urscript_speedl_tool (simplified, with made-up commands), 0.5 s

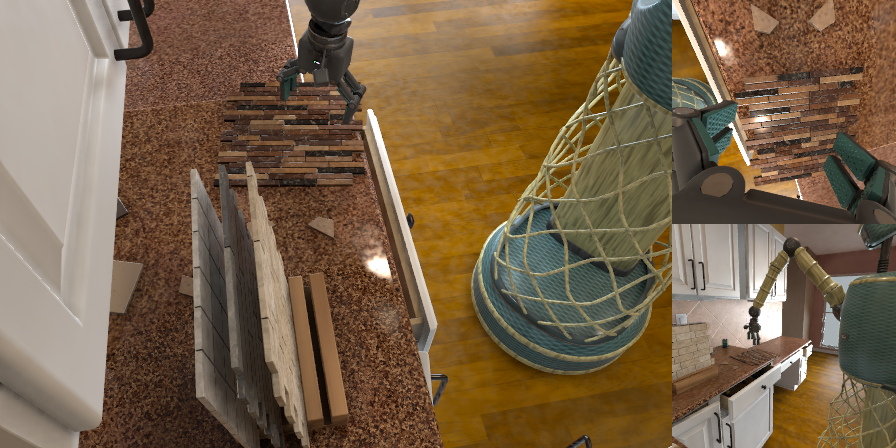R -33 715 767, -12 99 2, -92 -12 37, 112. Camera 870, 0 82 57, 100 0 0

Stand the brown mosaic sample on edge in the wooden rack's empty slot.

speedl(in_tool([-0.146, -0.056, 0.139, -0.16, 0.06, -0.55]), a=5)
rq_move(0)
